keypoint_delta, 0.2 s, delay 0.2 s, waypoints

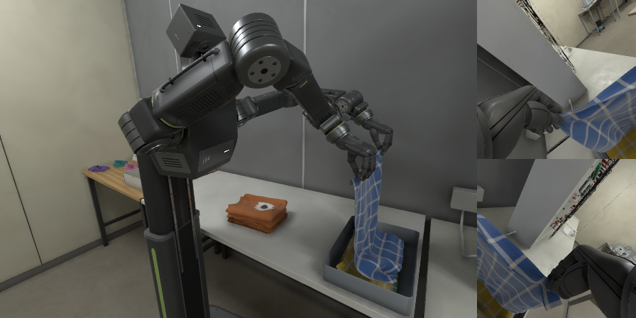R 319 215 577, 10 99 -2, 79 -9 -61, 0, tips 13 28 105, 18 40 105, 4 41 107, -10 38 102, -23 40 91. L 472 200 755, 7 100 -6, -77 9 63, 0, tips 14 -41 104, 20 -45 107, 3 -37 105, -11 -39 102, -23 -40 92. Base. Camera 547, -2 25 97, 100 6 0

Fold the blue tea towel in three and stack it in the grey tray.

R482532516500500500500500500t504530485i498485492m500489494r500501500l500500500 L479532517498500502498500502t503472484i496521490m501508495r500500500l500500500 B500500500
